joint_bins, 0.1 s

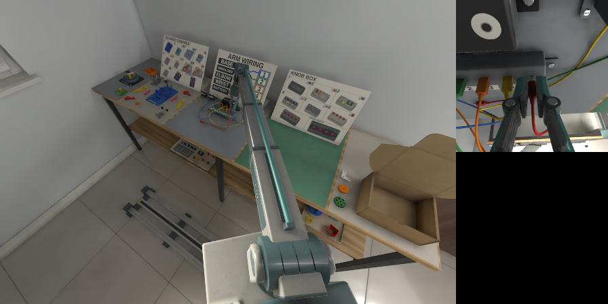R joints 6 90 227 238 15 -111 -140, 893 -36 860, -33 28 -90, -68 -73 2, 10. Torso joints 579. Base. Camera 28 156 1561, 60 -11 -79, -19 -98 0

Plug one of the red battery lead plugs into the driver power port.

128 127 128 128 128 128 128 0 128 128 128 128
